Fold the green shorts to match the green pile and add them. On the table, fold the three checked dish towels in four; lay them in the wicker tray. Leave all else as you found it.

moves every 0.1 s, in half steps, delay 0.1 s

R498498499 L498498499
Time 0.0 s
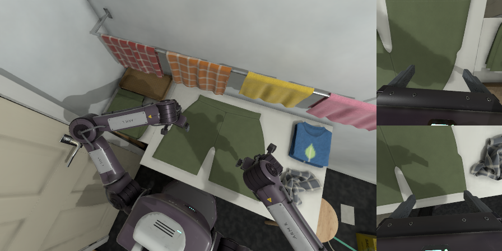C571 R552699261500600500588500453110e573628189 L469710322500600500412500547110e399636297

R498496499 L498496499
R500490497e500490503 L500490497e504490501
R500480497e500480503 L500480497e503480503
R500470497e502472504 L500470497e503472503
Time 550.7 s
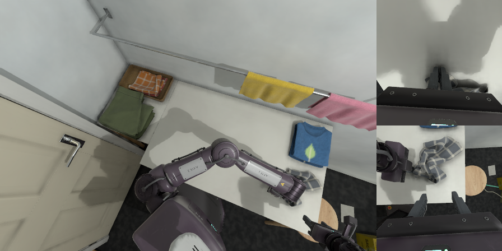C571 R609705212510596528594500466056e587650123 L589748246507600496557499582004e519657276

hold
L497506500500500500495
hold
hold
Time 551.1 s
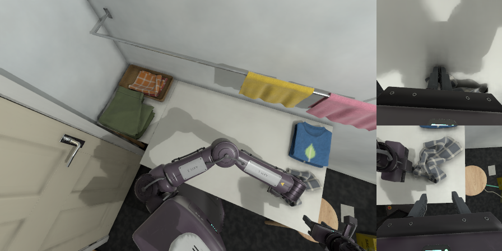C571 R609705212510596528594500466056e587650123 L589748246507600496557499582005e519657276

hold
hold
hold
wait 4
L496488502504502498500
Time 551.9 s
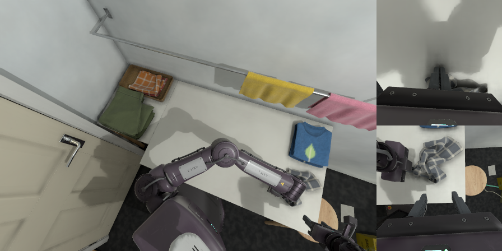C571 R609705212510596528594500466056e587650123 L589748246507600496557499582002e519657276

L496468505509504492500
L496448507512504486500e488458511
L494436510514506483500
L492432512517506483500
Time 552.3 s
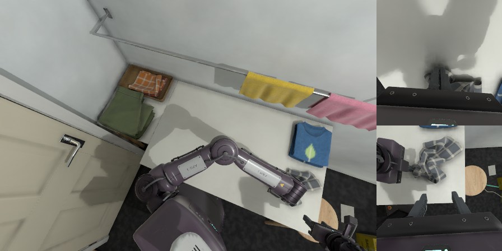C571 R610705212510596528594500466056e587650123 L589742247512599502559492580002e517652278

L492436515517506483500
L491440519519506482500
L490442521517508480500
L489442525516508482500
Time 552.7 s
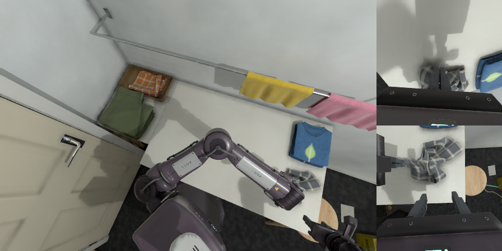C571 R609705212510596528594500466056e587650123 L588728251526596514560473575002e512641282

L486442531517506483500
L485446532519506482500e470460511
L484448534519506482500
L483450535517506483500
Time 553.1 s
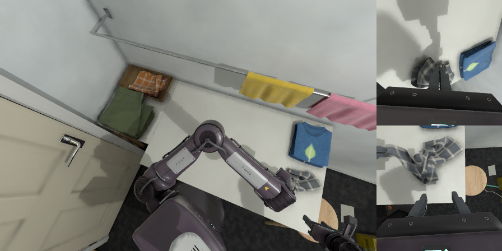C571 R609705212510596528594500466056e587650123 L586715257540589524559455567002e504632286

L481454537516506485500
L479456540516506485500
L474456541514506483500
L470458543514506483500
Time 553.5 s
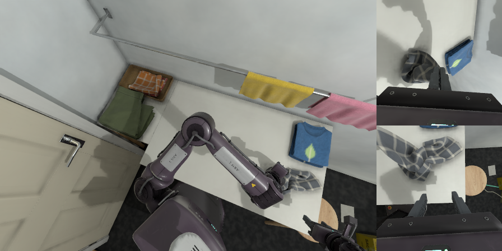C571 R609705212510596528594500466056e587650123 L582705265552579533556440558002e496626290

L469460547516506485500e448482526
L467464550516506485500e445484526
L465466549513504485500e442490529
L470472540511504488500
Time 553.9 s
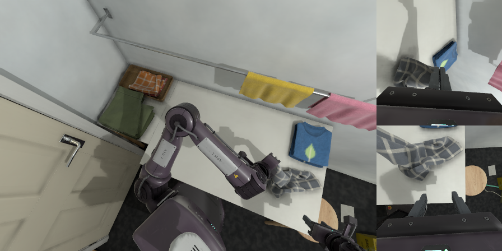C571 R609705212510596528594500466056e587650123 L577697274561570538551429549002e484622297

L479482527509502492500
L490492515
L496498505501500498500
hold
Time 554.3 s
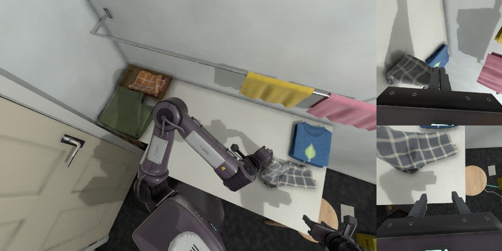C571 R609705212510596528594500466056e587650123 L572692282567562541546422542002e476621301

hold
L496498499
hold
hold
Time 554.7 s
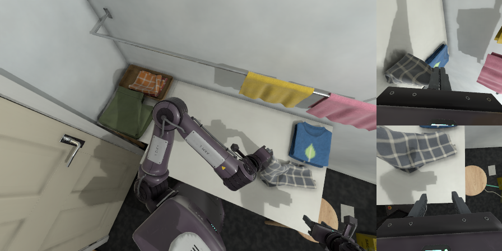C571 R609705212510596528594500466056e587650123 L572692282567561541546422542002e476621301

hold
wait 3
L497496500
R497500500 L497494500
Re500490500 L497492500e502494501
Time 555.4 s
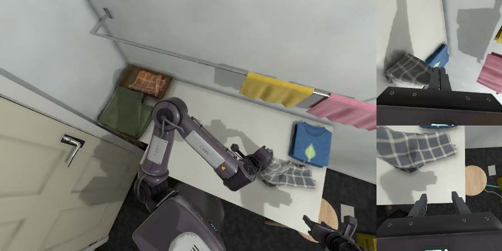C571 R609705212510596528594500466056e587650123 L572692282567561541546422542002e476621301

Re500486500 L497488500e502488501
Re500488500 L497486500e502486501
Re502488501 L496484499e502486501
Re502486501 L497480500e502482501
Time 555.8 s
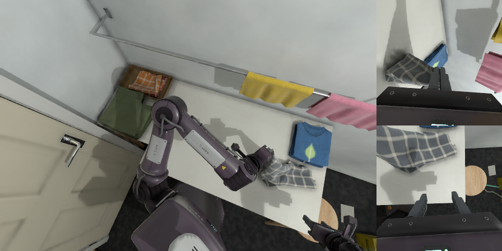C571 R609706212510596528594500466056e586648122 L572689282567561541546422542002e476619301

Re503484500 L497476500e502480501
Re503482500 L497474500e502478501
Re503480500 L497472500e502474501
Re503476500 L497470500e502472501
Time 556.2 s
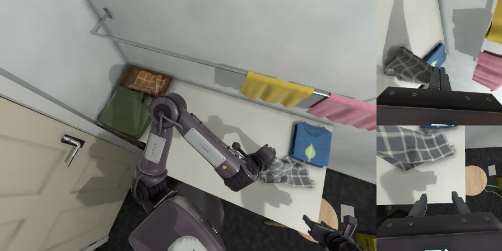C571 R609705212510596528594500466056e587645122 L572684282567562541546422542002e476614301

Re503474500 L496466499e502470501
Re503474500 L496464499e502468501
Re502472501 L497464500e502466501
Re502470501 L497462500e502466501
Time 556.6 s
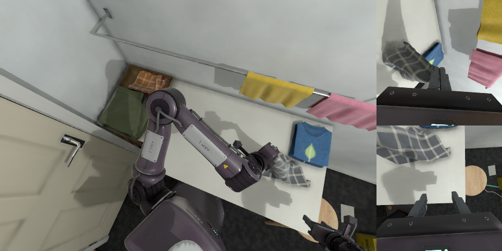C571 R609705212510596528594500466056e587640121 L572677282567561541546422542002e476607301

Re503470503 L497458500e500464503
Re503468503 L497458500e500462503
Re503466503 L497458500e502462501
Re505466504 L496456499e500462500
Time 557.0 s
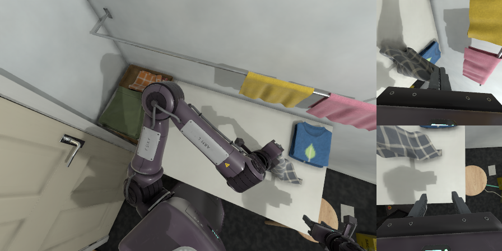C571 R609706212510596528594500466056e587633121 L572668282567562541546422542002e475599301

Re505468504 L496454499e499462502
Re505466507 L497456500e499462502
Re505464507 L497458500e502464501
Re506464508 L497460500e502464501
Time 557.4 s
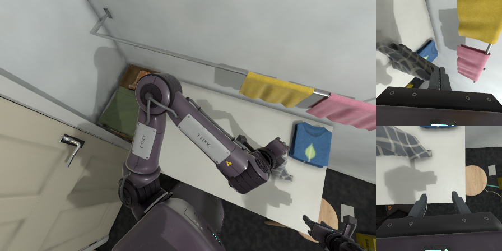C571 R609706212510596528594500466056e588626122 L572658282567561541546422542002e475590301

Re506464508 L497460500e502464501
Re506466508 L497462500e502464501
Re506464511 L496462499e502464501
Re508464512 L496462499e502464501
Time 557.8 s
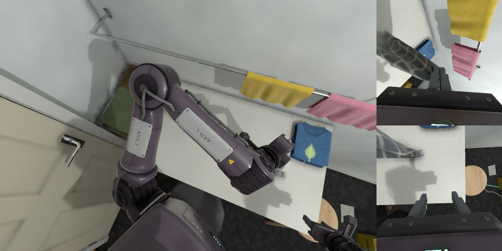C571 R610706212510596528594500466056e589619123 L572650282567562541546422542002e475581301

Re508464512 L496460499e502464501
Re508464512 L497462500e502464501
Re509464514 L497462500e502464501
Re510464516 L497460500e502464501
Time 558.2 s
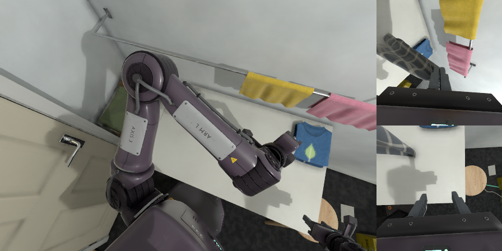C571 R609706212510596528594500466056e590611125 L572641282567562541546422542002e475573301

Re510464516 L496460499e502464501
Re510466516 L496462499e503466503
Re510466519 L496462499e503464503
Re511464520 L497462500e502462501
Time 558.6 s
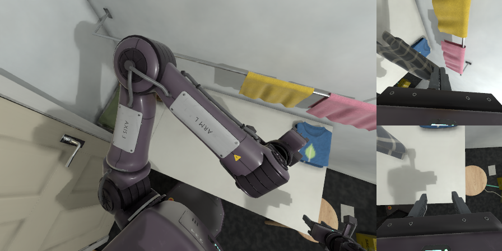C571 R609706212510596528594500466056e592603128 L572633282567561541546422542002e475565301

R497498497e511466520 L497464500e502464501
Re511468520 L497464500e503466503
Re510468522 L496466499e503466503
Re512470523 L496470499e503468503
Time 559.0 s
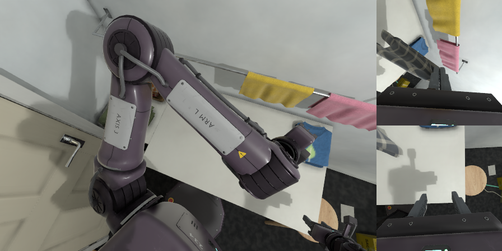C571 R609706212510596528594500466056e594596132 L572625282567561541546422542002e475556301

R497496500e510478519 L496472502e503474503
Re507482517 L496474502e502478504
Re505484515 L496478499e502480501
Re507486514 L496480499e502484501
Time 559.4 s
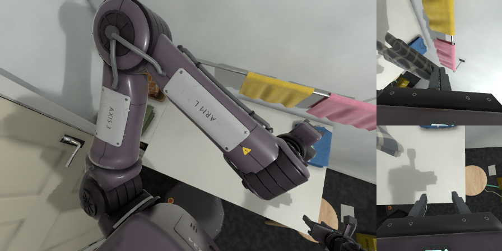C571 R609706212510596528594500466056e595591135 L572620282567561541546422542002e476550301

Re505490512 L496482499e502486501
L497484500e502490501
L497488500e502492501
L496492499e500496503
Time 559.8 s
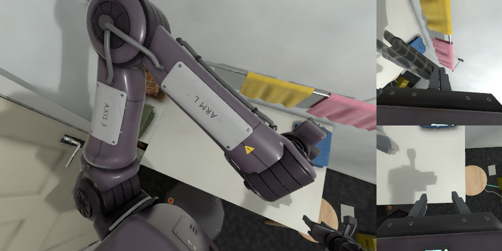C571 R609706212510596528594500466056e596588137 L572616282567561541546422542002e476546301

L494494500e500498503
hold
hold
hold
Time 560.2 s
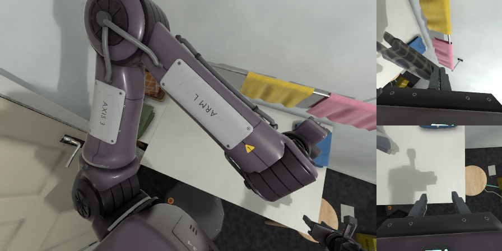C571 R609706212510596528594500466056e596588138 L572616282567561541546422542002e476545301

hold
hold
hold
hold
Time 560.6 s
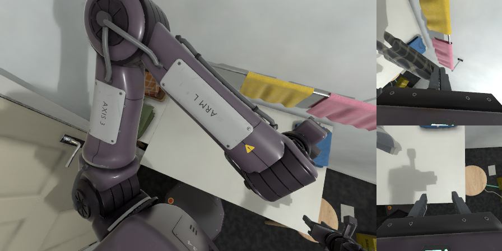C571 R609706212510596528594500466056e596588138 L572616282567561541546422542002e476545301

hold
hold
hold
hold
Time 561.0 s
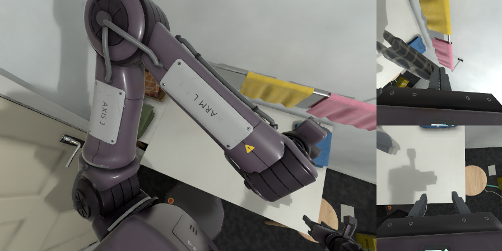C571 R609706212510596528594500466056e596588138 L572616282567561541546422542002e476545301

hold
hold
hold
hold
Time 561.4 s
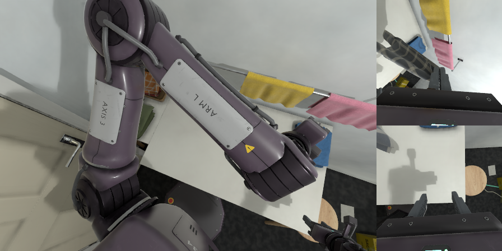C571 R609705212510596528594500466056e596588138 L572616282567561541546422542002e476545301

hold
hold
hold
hold
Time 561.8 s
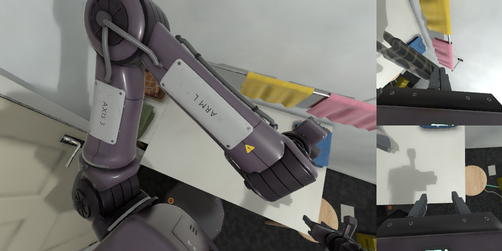C571 R609705212510596528594500466056e596588138 L572616282567561541546422542002e476545301

hold
hold
hold
hold
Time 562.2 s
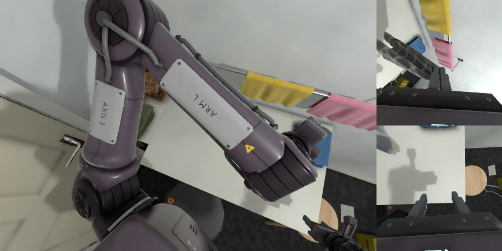C571 R609705212510596528594500466056e596588138 L572616282567561541546422542002e476545301

hold
hold
hold
hold
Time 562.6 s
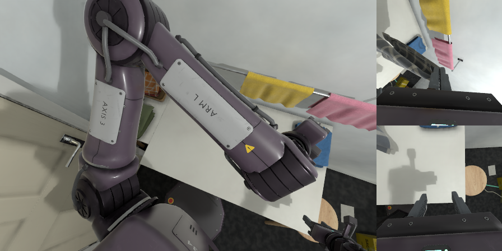C571 R609705212510596528594500466056e596588138 L572616282567561541546422542002e476545301

hold
hold
hold
hold
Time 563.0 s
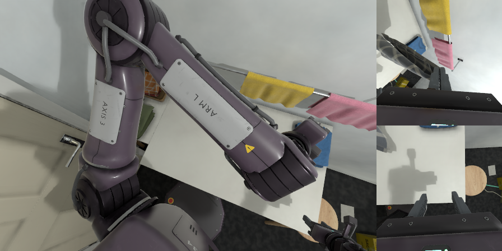C571 R609705212510596528594500466056e596588138 L572616282567561541546422542002e476545301

hold
hold
hold
hold
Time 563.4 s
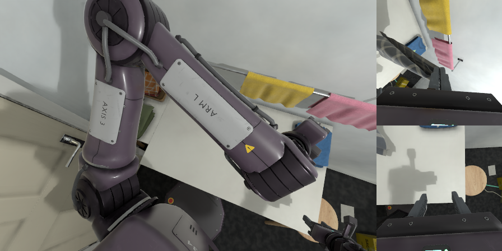C571 R609705212510596528594500466056e596588138 L572616282567561541546422542002e476545301

hold
hold
hold
hold
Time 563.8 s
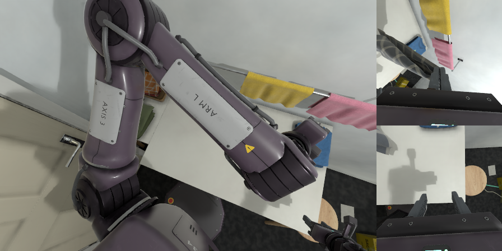C571 R609705212510596528594500466056e596588138 L572616282567561541546422542002e476545301

hold
hold
hold
hold
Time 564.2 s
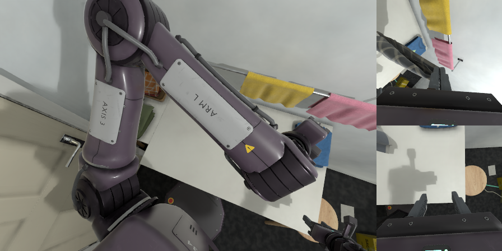C571 R609705212510596528594500466056e596588138 L572616282567561541546422542002e476545301

hold
hold
hold
hold
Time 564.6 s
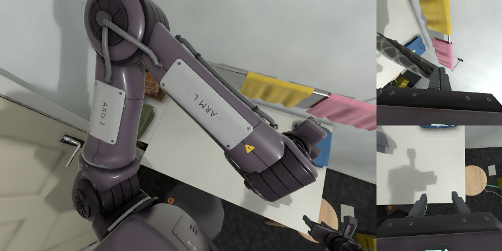C571 R609705212510596528594500466056e596588138 L572616282567561541546422542002e476545301

hold
hold
hold
hold
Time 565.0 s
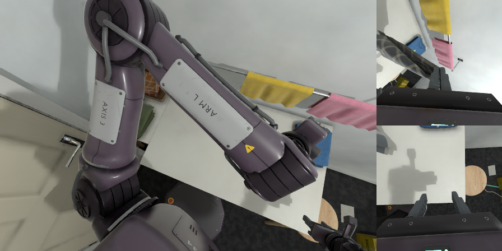C571 R609705212510596528594500466056e596588138 L572616282567561541546422542002e476545301

hold
hold
hold
hold
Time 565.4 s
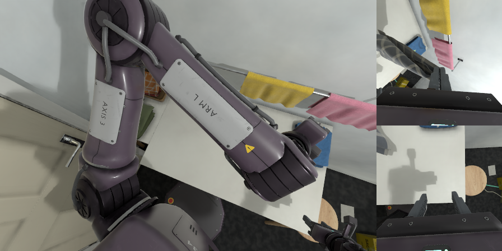C571 R609705212510596528594500466056e596588138 L572616282567561541546422542002e476545301

hold
hold
hold
hold
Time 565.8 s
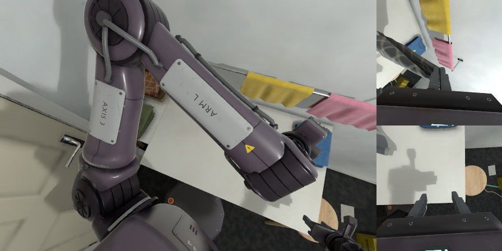C571 R609705212510596528594500466056e596588138 L572616282567561541546422542002e476545301

hold
hold
hold
hold
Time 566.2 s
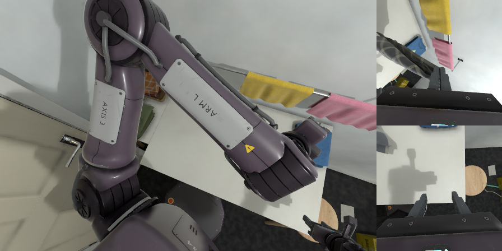C571 R609705212510596528594500466056e596588138 L572616282567561541546422542002e476545301

hold
hold
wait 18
L497502500498498506500
L496504502497496513500
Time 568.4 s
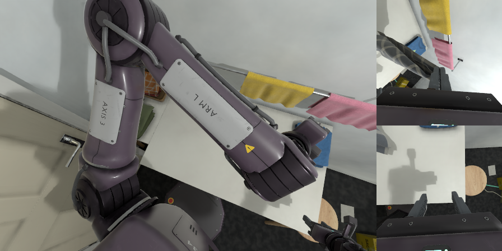C571 R609705212510596528594500466056e596588138 L572616282567561541546422542002e476545301

L493504502496494520500
L493506502496492526500
L493506502496490526500e528482468
L492506501495490527500e524474457
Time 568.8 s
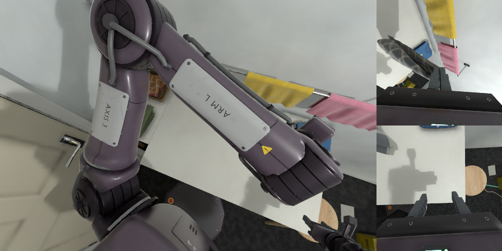C571 R609705212510596528594500466056e596588138 L571617283556572542555431546002e479544298

L492504501495490527500e524474454
L490504502495492527500e527478454
R497496500 L490504502493492526500e528480456
L492506503493490526500e531484453
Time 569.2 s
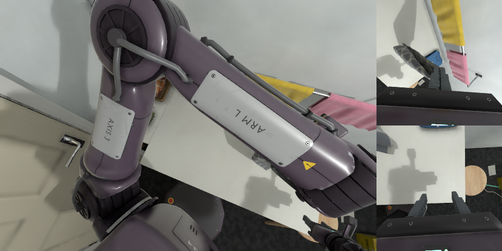C571 R609705212510596528594500466056e596588137 L571619283536583542564445553002e484538289

L492504503496490526500e533488447
L492504501496492526500e536494447
L492502501495492527500
L492502501493492526500e542508452
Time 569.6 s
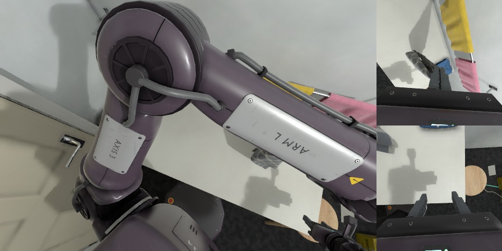C571 R609705212510596528594500466056e596588137 L570620284516590541570461560002e490535278

L492502501496492520500
L492500501498494511500e524506463
L494500500498498506500
hold
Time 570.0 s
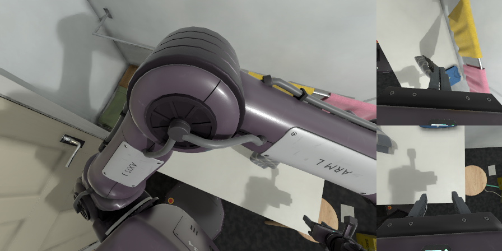C571 R610705212510596528594500466056e596588137 L569621283499593538572474565002e497536269

L494498500500500500500
L494500500
hold
hold
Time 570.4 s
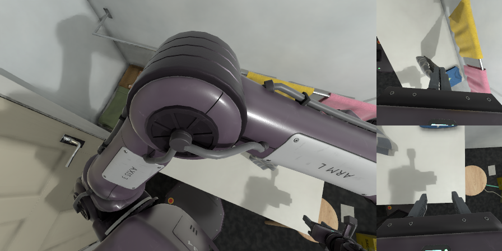C571 R609705212510596528594500466056e596588137 L569621284498593538572475565002e497536268

hold
L494500500
hold
hold
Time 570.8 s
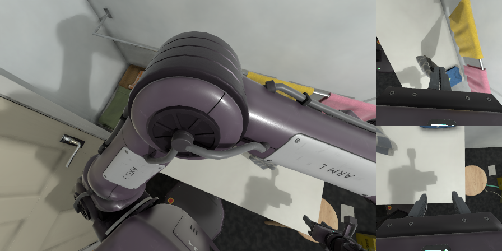C571 R610705212510596528594500466056e596588137 L569621284498593538572475565002e497536268

L494498500
hold
hold
hold
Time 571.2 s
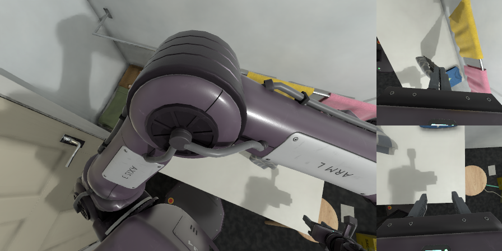C571 R609705212510596528594500466056e596588137 L569621284498593538572475565002e497536268

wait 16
L489512504498500496500
L482524508499500492500
L475536513498502487500
L471542518498502485500
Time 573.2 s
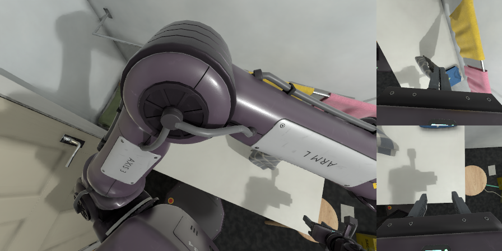C571 R610705212510596528594500466056e596588137 L567625285502593537571472565002e495536272

L469544518498502485500
L468542515499502483500
L467542516498502485500e470508543
L467542516498502485500
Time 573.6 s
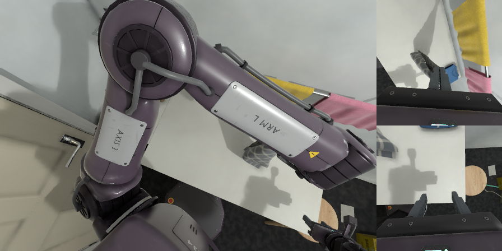C571 R609705213510596528594500466056e596588137 L561635289514592536568465564002e487538285

L467540519499502486500
L465538522498502487500
L462538522498502487500
L463538521499500489500
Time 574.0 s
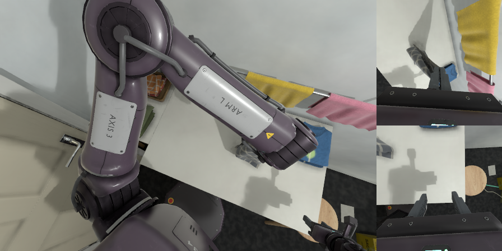C571 R610705212510596528594500466056e596588137 L554644293524591534565459564002e480540294

L463536521499500489500e468532546
L462534522498502487500e457552561
L461536524498502487500e448564566
L461536524499502489500e445570560
